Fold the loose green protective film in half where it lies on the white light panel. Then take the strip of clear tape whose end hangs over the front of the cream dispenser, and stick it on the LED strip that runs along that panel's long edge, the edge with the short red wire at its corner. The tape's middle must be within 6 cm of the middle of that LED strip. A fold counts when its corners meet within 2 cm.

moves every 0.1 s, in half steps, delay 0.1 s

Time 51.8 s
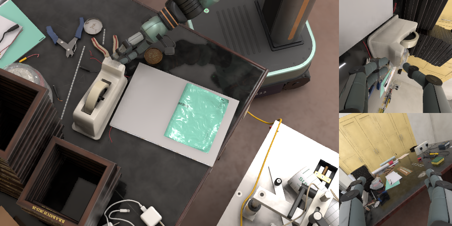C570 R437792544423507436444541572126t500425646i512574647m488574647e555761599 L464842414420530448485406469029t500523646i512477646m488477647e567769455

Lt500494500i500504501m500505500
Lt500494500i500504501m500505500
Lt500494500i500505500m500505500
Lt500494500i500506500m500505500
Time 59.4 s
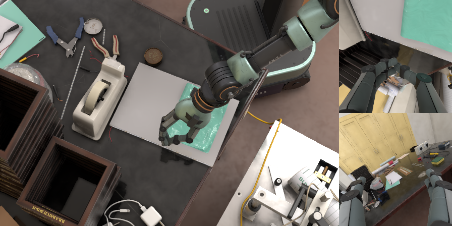C570 R437792543423507436444541572126t500425646i512574647m488574647e555761599 L496842356446576464584542465000t500505644i512496645m488495645e587758412

L467534515
L472532514
L474526512t500480489i500517491m500516493
L480520511t500477487i500519490m500518491
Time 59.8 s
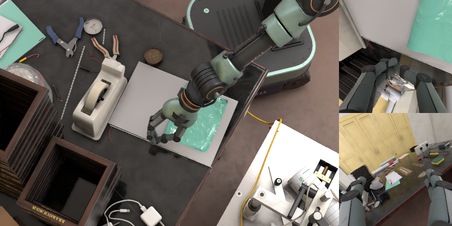C570 R437792543423507436444541572126t500425646i512574647m488574647e555761599 L489850360446576464584542465000t500505644i512496645m488495646e576761416

L487516508t500480489i500517491m500516492
L495516505t500482490i500516492m500515493
L497508504
Lt500485492i500513493m500512494
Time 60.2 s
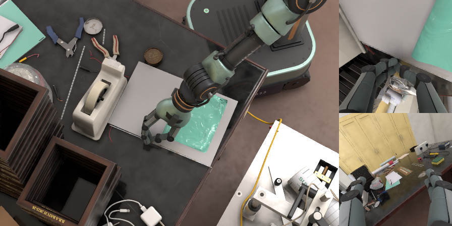C570 R437792543423507436444541572126t500425646i512574647m488574647e555761600 L485855361446576464583542465000t500505645i512496645m488495646e569762418

L502498500t500495498i500505498m500504498
Lt500501500i500499500m500499500
Lt500502500i500498500m500498500
Lt500503500i500497500m500497500
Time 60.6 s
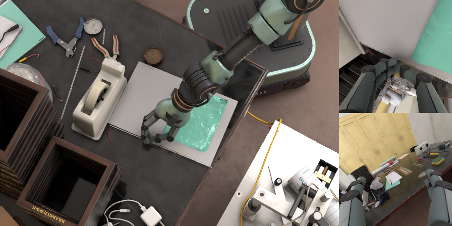C570 R437792543423507436444541572126t500425646i512574647m488574647e555761600 L485855361446576464584542465000t500506645i512495646m488494646e568762418

Lt500504500i500496500m500496500
Lt500514500i500487500m500486500
Lt500520500i500480500m500476500
Lt500520500i500480500m500471499
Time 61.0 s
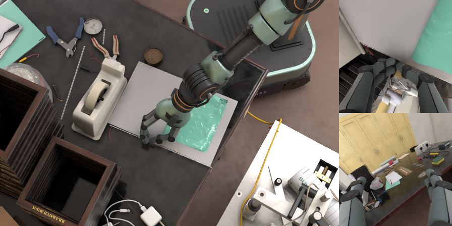C570 R437792543423507436444541572126t500425646i512574647m488574647e555761600 L485855361446576464584542465006t500512645i512489646m488489646e568762418

Lt500519502m500473499
Lt500519503m500476499
Lt500516502i500497500m500481499
L500502502t500516502
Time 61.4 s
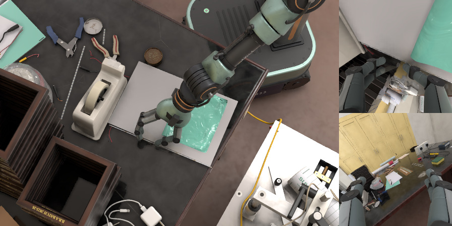C570 R438792543423507436444541572126t500425646i512574647m488574647e555761599 L485855361446576463584542465039t500525644i512470646m488467645e568762418

Lt500517502m500488500
L506508503t500515503m500505502
L508512503t500506502i500502500m500503502
L507512505t500488498i500511498m500513500
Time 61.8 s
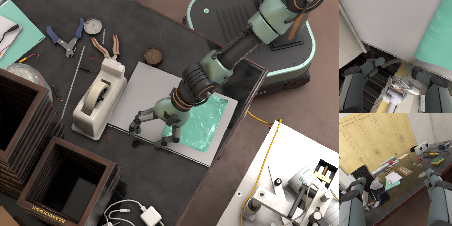C570 R437792544423507436444542572126t500425646i512574647m488574647e555761599 L484854361446575463583542464053t500532644i512469646m488455645e568762418

L505512507t500475492i500520495m500520497
L500510510t500475491i500519494m500523496
L497500506t500490497i500507498m500515498
L497496506t500522507i500483504m500493503
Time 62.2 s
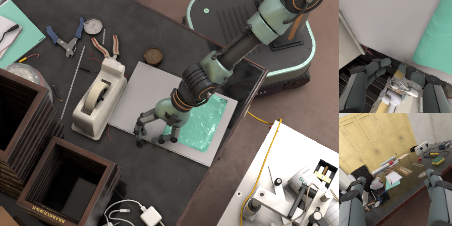C570 R437792543423507436444541572126t500425646i512574647m488574647e555761599 L484856362446576463584542465013t500511638i512486642m488475644e567762419

L497494504t500527509
L497494504t500520506
L499498504t500513502i500494501
L501502504t500511502m500499500
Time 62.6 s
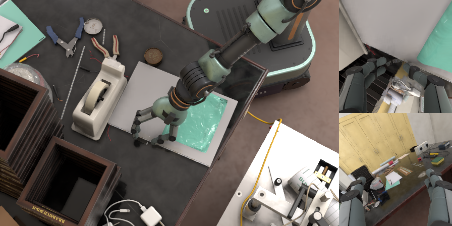C570 R437792544423507436444541572126t500425646i512574647m488574647e555761600 L483854362446576463583543465039t500526644i512471646m488470647e567762419

L499502504t500511502
L501502504
L499502504t500510501
L501504504
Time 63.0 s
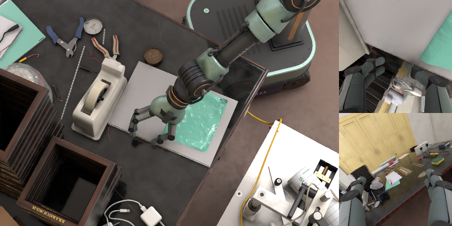C570 R437792543423507436444541572126t500425646i512574647m488574647e555761599 L482854363446576463583542465046t500532646i512469646m488469647e567762419

L501502504
L501502504
L501502504
Lt500504501
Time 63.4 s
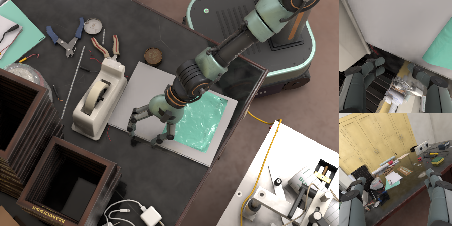C570 R437792543423507436444541572126t500425646i512574647m488574647e555761599 L481853363446576463583542465049t500535646i512469646m488469647e566762419

L503504505
Lt500502500
Lt500501500
Lt500500501
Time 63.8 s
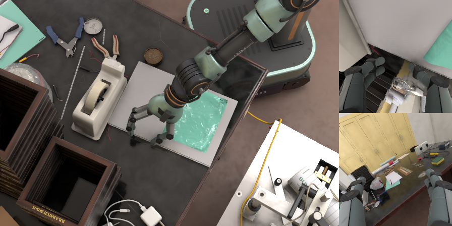C570 R437792543423507436444541572126t500425646i512574647m488574647e555761599 L480853363446576463583542464051t500536646i512469646m488469647e566762419

Lt500500501
Lt500499500
L501498504t500499500
L497488506t500499500
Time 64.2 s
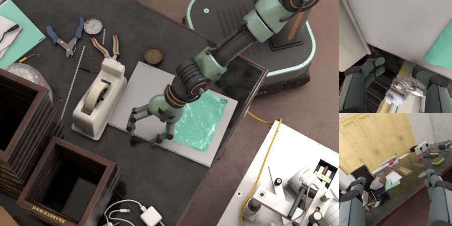C570 R437792543423507436444541572126t500425646i512574647m488574647e555761599 L481853363446576463584542464049t500535646i512469646m488469647e566762419

L482482511t500499500
L461486518
L454496521t500499499
L467504517
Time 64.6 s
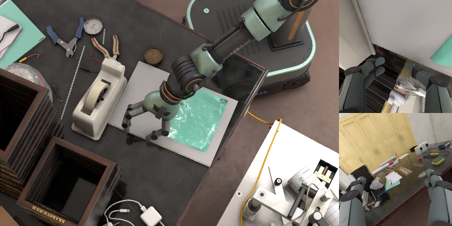C570 R437791543423507436444541572126t500425646i512574647m488574647e555761600 L476851365446576464584542465048t500534646i512469646m488469647e565762421

L484510510t500499500
L498514502
L511512496
L528506490
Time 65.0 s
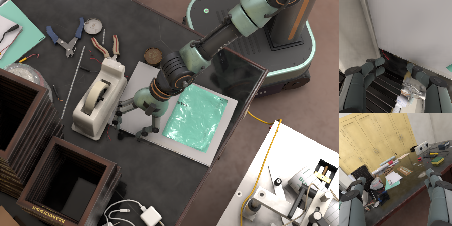C570 R437792543423507436444541572126t500425646i512574647m488574647e555761600 L471853368446576463584542465047t500533645i512469646m488469647e558762422

L541504486
L545502485t500503500
L543502482t500505500
L543502482t500506501
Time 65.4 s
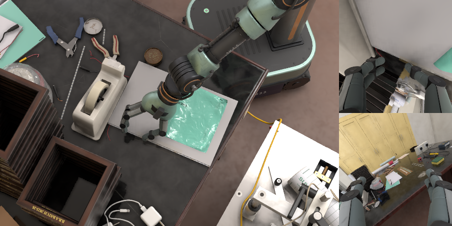C570 R437792543423507436444541572126t500425646i512574647m488574647e555761600 L477854365446576463584542465043t500529645i512469646m488469647e563762420

L543502484
L543502482t500506501
L543502482t500506501
L545502483t500507501
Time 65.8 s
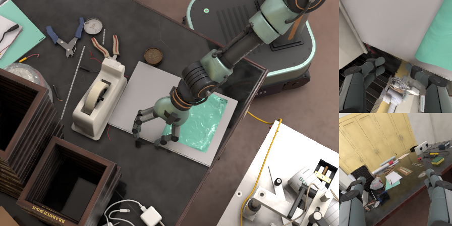C570 R437792543423507436444541572126t500425646i512574647m488574647e555761600 L485854361446576463583542465044t500530645i512469646m488469647e570762418

L545502485
L543504486t500507501
L532504489
L521504495
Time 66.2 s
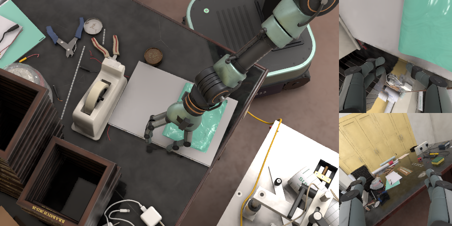C570 R437792543423507436444541572126t500425646i512574647m488574647e555761599 L493854358446576463583542465046t500531645i512469646m488469647e576761416

Lt500507502
hold
Lt500507502
L508500501t500507501
